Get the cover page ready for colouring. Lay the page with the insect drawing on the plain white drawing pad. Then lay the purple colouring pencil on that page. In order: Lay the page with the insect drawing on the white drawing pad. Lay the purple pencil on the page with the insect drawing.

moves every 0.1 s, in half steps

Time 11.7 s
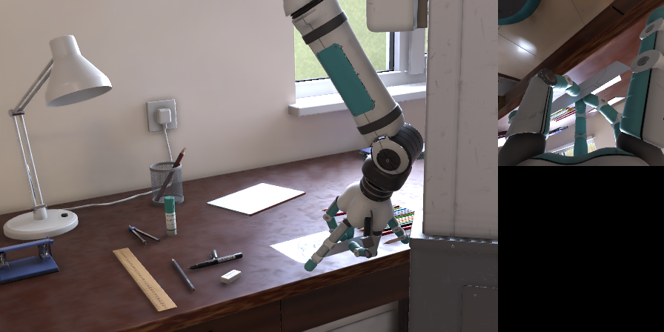C515 R540609535474584548459445573007t500485633i613464629m507508633r494507633l387464629e515464507

R497480507503500503500t500505500m496495501r505495502
R497480509506500502500t500505500m495495501r505495500
R495478513t500505500m494495500r506495499
R494476515t500505500m493495498r506496497
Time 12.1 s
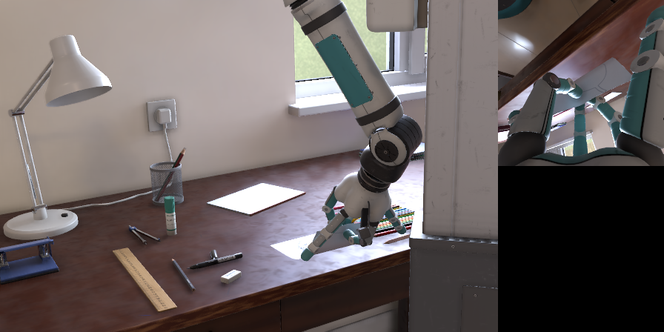C515 R539605536473582550460443571000t500490634i613464629m507504637r495503637l387464629e515461508

R492470521t500506499
R488464527499500502500t500503497m494497496r505497496
R482454536497500503500t500505495i497500502m493495494r506495494l503500502
R477442545497498503500i495501504l505501504
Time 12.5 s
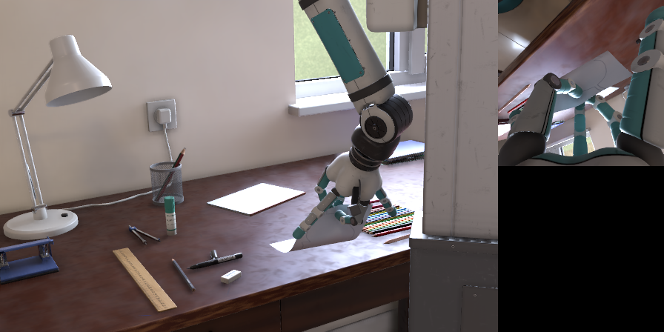C515 R535595543471582549460443572000t500490634i611464631m506504637r494503637l389464631e517451519

R474432552497496503500i494502505l506502505
R470426557496496505500i494502505l506502505
R468424563496496505500i494502505l506502505
R467424565495496507500i494502505l506502505
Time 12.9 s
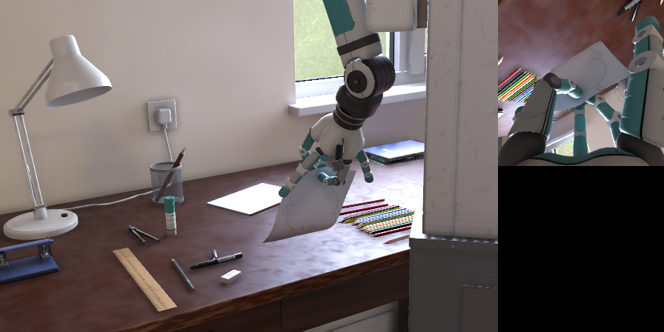C515 R528579557467583545460444573000t500490634i604466637m506504637r494503637l396466637e528430536

R470428568490504509500i495502503l505502503
R472434571484514513500i498501502l502501502
R476440576482520515500
R480444582481522512500i498500501l502500501
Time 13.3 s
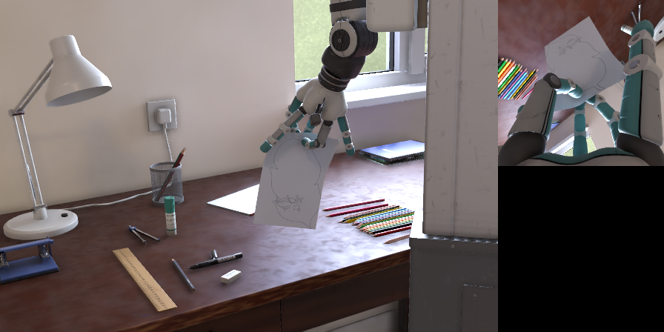C515 R522565573464585539473450583000t500490634i602467639m506504637r494503637l398467639e544412546

R483450585478524509500i502499499l498499499
R488454585477526504500
R492464572480522497500i500500499l500500499
R495472554483520494500i499500500l501500500
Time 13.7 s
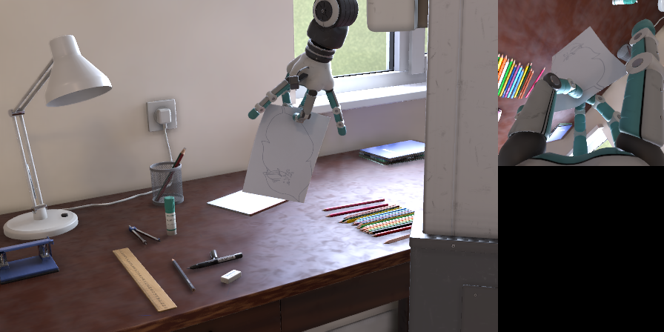C515 R519557590469590531490464593000t500490634i601467639m506504637r495504637l399467639e557403550

R492476544484520492500i498501501l502501501
R492478540484518492500i497501502l503501502
R494482532488514493500
R499486525494512493500
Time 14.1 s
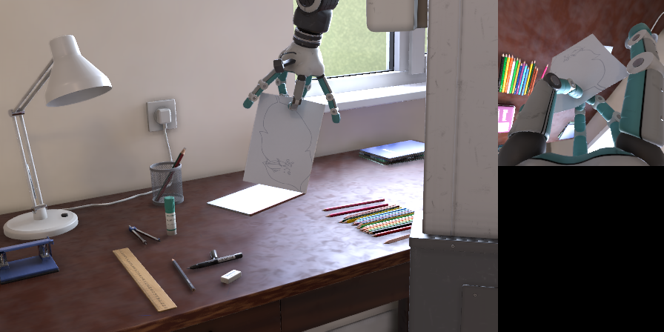C515 R518553598478594525500475597000t500490634i598468640m506504637r495504637l402468640e560401550

R502488524496512492500
R500488523499512491500
R497486526498516489500
R494480534493522485500
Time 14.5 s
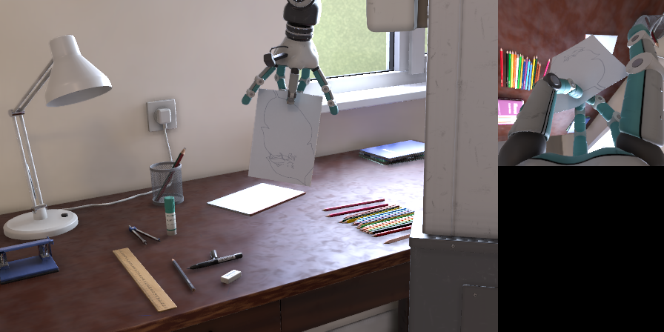C515 R518551603486596524507477597000t500490634i598468641m506504637r495504637l402468641e560401550

R494476540494524483500
R493478542500526483500
R493478542504526482500
R493476542504524482500
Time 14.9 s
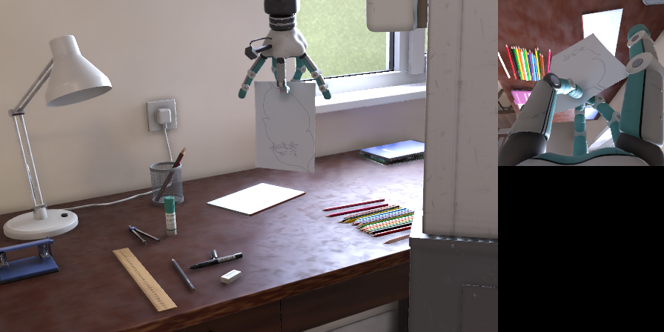C515 R516545614506597524525476594000t500490634i598468641m506504637r495504637l402468641e557405552

R495476543508524484500
R495478543511522487500
R495478543513520488500
R495476543513520488500
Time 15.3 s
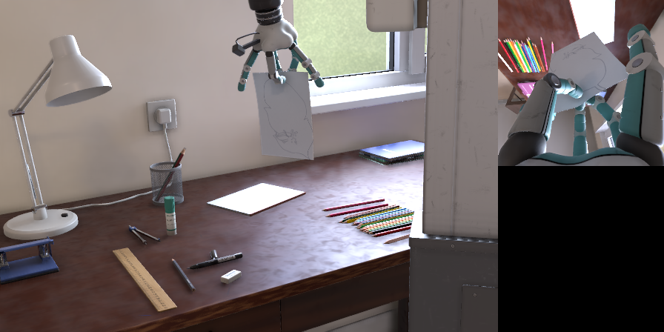C515 R516541623519594528535467587000t500490634i598468641m506504637r495504637l402468641e554409554

R494478540512520490500
R495478543514518492500
R495478543514516492500
R495478543514516492500
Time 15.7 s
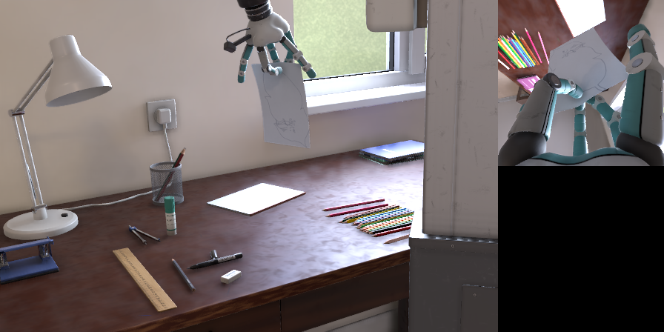C515 R514537633530590533544456578000t500490634i598468641m506504637r495504637l402468641e551415556

R494474551517518494500
R491466569522522493500
R492462574524520492500
R493468564522512493500
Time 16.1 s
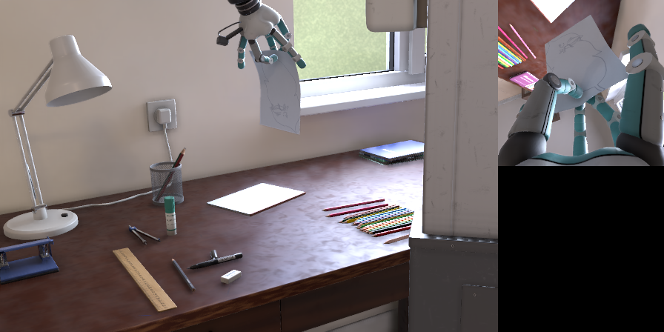C515 R512529650541581541553442562000t500490634i598468641m506504637r495504637l402468641e548424560

R494474549514506497500
R497478535
R499486521
R500494506
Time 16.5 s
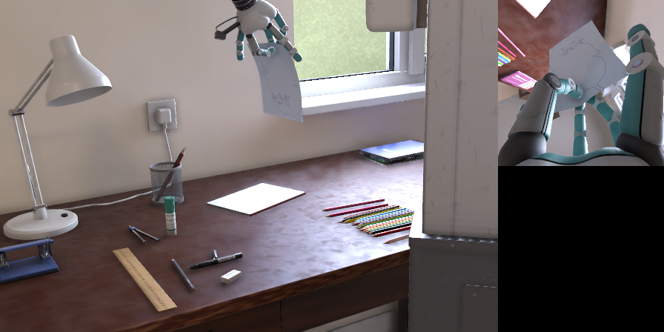C515 R512526657543579544553439558000t500490634i598468641m506504637r495504637l402468641e547430562

hold
hold
hold
hold
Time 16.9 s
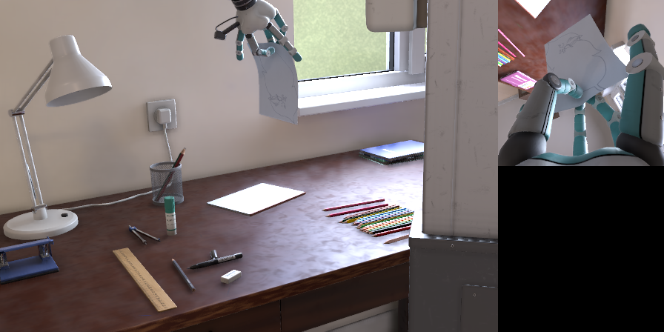C515 R511526657543579544553439558000t500490634i598468641m506504637r495504637l402468641e547430562

hold
R502496494
hold
hold
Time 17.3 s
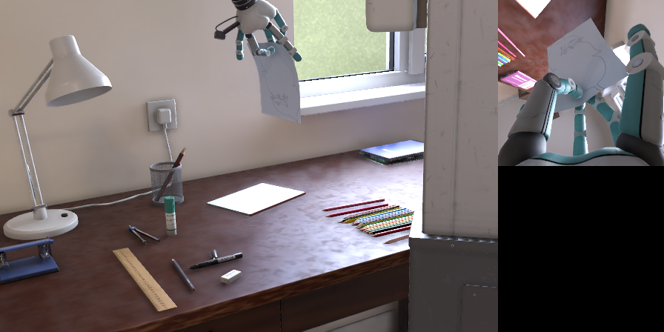C515 R511526657543579544553439558000t500490634i598468641m506504637r495504637l402468641e547430562

hold
R503498497
R503504497e497514501
R503516497e497526501
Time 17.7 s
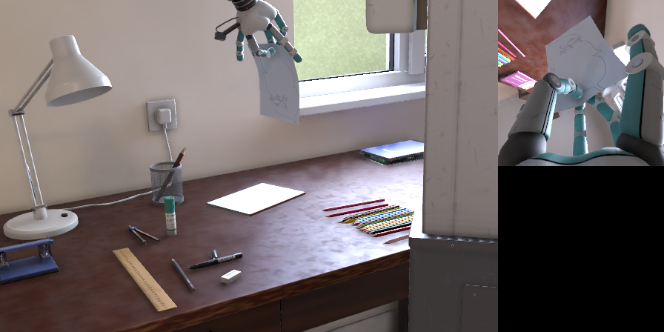C515 R512527657543579544553439558000t500490634i598468641m506504637r495504637l402468641e547430562

R501528496e497538501
R501536496e497546501
R501546496e496552500
R501548496e495554502
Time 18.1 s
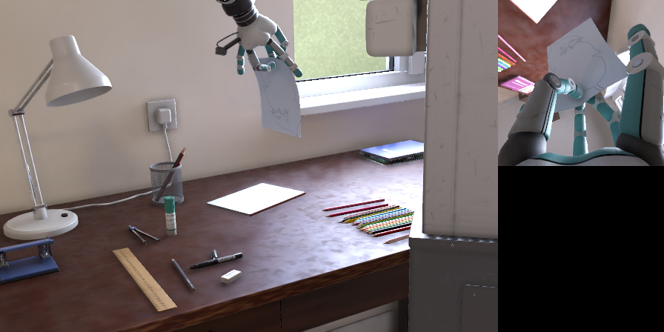C515 R512537657543579544553439558000t500490634i598468641m506504637r495503637l402468641e547439562

R501544498e495552502
R503536499e497546501
R503536497e497544501
R503534497e497544501
